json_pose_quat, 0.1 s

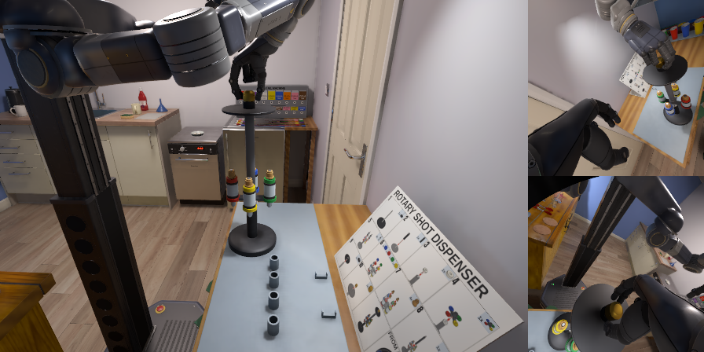R 422 -36 474, 0 0 -100, -89 46 0, 39, tips 15 20 124, 23 74 125, 6 74 125, -10 40 66, -21 39 60. L 410 215 532, 0 0 -100, -82 57 0, 44, tips 15 -17 124, 23 -76 125, 7 -76 125, -10 -40 66, -22 -39 60. Base. Camera 485 -734 565, -3 91 -42, 100 4 0
{"right": {"position": [0.422, -0.036, 0.474], "rotation": [0.001, 0.519, -0.855, 0.000], "gripper": 0.039, "thumb": [0.015, 0.020, 0.124], "index": [0.023, 0.074, 0.125], "middle": [0.006, 0.074, 0.125], "ring": [-0.010, 0.040, 0.066], "little": [-0.021, 0.039, 0.060]}, "left": {"position": [0.410, 0.215, 0.532], "rotation": [0.001, -0.465, 0.886, 0.000], "gripper": 0.044, "thumb": [0.015, -0.017, 0.124], "index": [0.023, -0.076, 0.125], "middle": [0.007, -0.076, 0.125], "ring": [-0.010, -0.040, 0.066], "little": [-0.022, -0.039, 0.060]}, "base": [0.000, 0.000, 0.000]}

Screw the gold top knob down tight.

{"right": {"position": [0.422, -0.035, 0.474], "gripper": 0.020, "thumb": [0.015, 0.032, 0.124], "index": [0.023, 0.063, 0.125], "middle": [0.006, 0.062, 0.125], "ring": [-0.010, 0.040, 0.065]}, "left": {"position": [0.410, 0.216, 0.532], "little": [-0.021, -0.039, 0.060]}}
